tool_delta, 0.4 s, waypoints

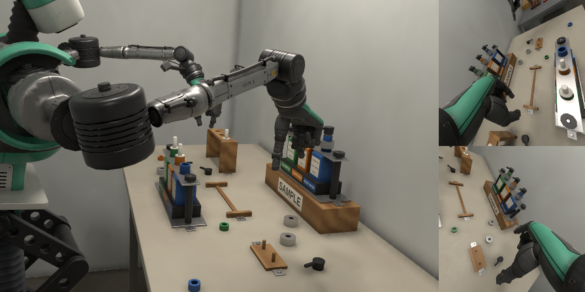R 161 255 848, 0 100 -1, 59 1 81, 71, tips 15 -12 123, 15 105 124, 6 43 75, -10 41 66, -21 39 59. L -25 288 1292, 3 100 -2, -80 4 60, 17, tips 15 -24 125, 15 -70 126, 7 -43 74, -10 -40 66, -22 -40 59. Base. Camera 1293, 2 27 96, 100 -6 0

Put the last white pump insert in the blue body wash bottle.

R500500500500500500501t500500500i500500500m500500500r500500499l500500500 L347538519496499462500t500500500i500500500m500500500r500500499l500501501
